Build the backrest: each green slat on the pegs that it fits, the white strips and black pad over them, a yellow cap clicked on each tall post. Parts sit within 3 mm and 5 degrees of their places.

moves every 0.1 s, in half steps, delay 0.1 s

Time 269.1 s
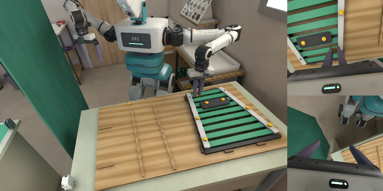C540 R404617490501600501592500461128e372546558 L564659434499600500401499487018e618592487

L606502535
L605500537e495488593
L603500540e491496584
L602500539e488498576
L595504538e486496559
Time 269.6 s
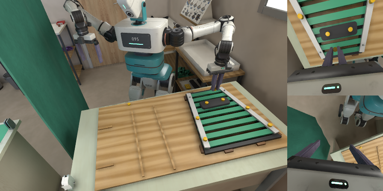C540 R404617490501600501592500461128e372546558 L593659444499600500401499487018e618587515

L572514530
L547524519
L523530508
L508532502
L502520501
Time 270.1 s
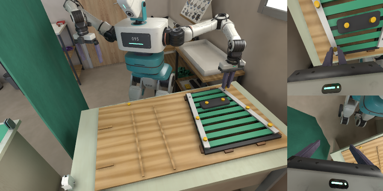C540 R404617490501600501592500461128e372546558 L610664451499600500401499487018e615587525

L500506500
hold
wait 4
L499500497
hold
L500500500
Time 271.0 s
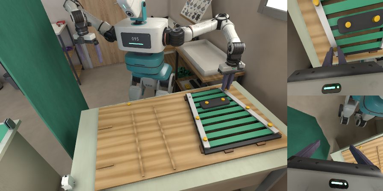C540 R404617490501600501592500461128e372546558 L611666450500600500401500487018e616587525

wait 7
L499500502
L498500504
L500502504
hold
L500506500
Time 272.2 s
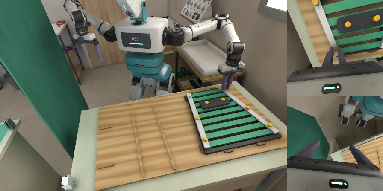C540 R404617490501600501592500461128e372546558 L610666451500600500401500487018e615587525

L501510498
L501512498
L500512500
L500516500
L500514500
